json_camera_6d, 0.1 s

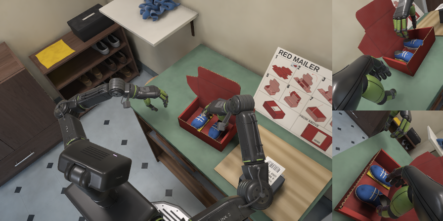R 217 42 1080, 22 52 83, -74 -46 49, 62, tips 15 8 124, 21 85 126, 4 85 125, -13 86 122, -27 88 109. L -26 -17 1166, 43 60 68, -88 45 16, 32, tips 15 -23 124, 21 -70 125, 4 -70 125, -12 -71 121, -27 -73 109. Base. Camera 1025, -17 -59 -79
{"right": {"position": [0.217, 0.042, 1.080], "rotation": [-0.632, 0.720, -0.285, -0.743, -0.460, 0.486], "gripper": 0.062, "thumb": [0.015, 0.008, 0.124], "index": [0.021, 0.085, 0.126], "middle": [0.004, 0.085, 0.125], "ring": [-0.013, 0.086, 0.122], "little": [-0.027, 0.088, 0.109]}, "left": {"position": [-0.026, -0.017, 1.166], "rotation": [0.214, 0.663, -0.718, -0.877, 0.454, 0.158], "gripper": 0.032, "thumb": [0.015, -0.023, 0.124], "index": [0.021, -0.070, 0.125], "middle": [0.004, -0.070, 0.125], "ring": [-0.012, -0.071, 0.121], "little": [-0.027, -0.073, 0.109]}, "base": [0.000, 0.000, 0.000]}

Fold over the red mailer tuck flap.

{"right": {"position": [0.225, 0.048, 1.074], "rotation": [-0.649, 0.710, -0.275, -0.729, -0.475, 0.494], "gripper": 0.062, "thumb": [0.015, 0.008, 0.124], "index": [0.021, 0.086, 0.126], "middle": [0.004, 0.086, 0.125], "ring": [-0.013, 0.086, 0.122], "little": [-0.027, 0.088, 0.110]}, "left": {"position": [-0.015, -0.016, 1.162], "rotation": [0.194, 0.668, -0.718, -0.882, 0.439, 0.171], "gripper": 0.032, "thumb": [0.015, -0.023, 0.125], "index": [0.021, -0.070, 0.125], "middle": [0.004, -0.070, 0.125], "ring": [-0.012, -0.071, 0.121], "little": [-0.027, -0.073, 0.109]}, "base": [-0.001, 0.000, 0.022]}
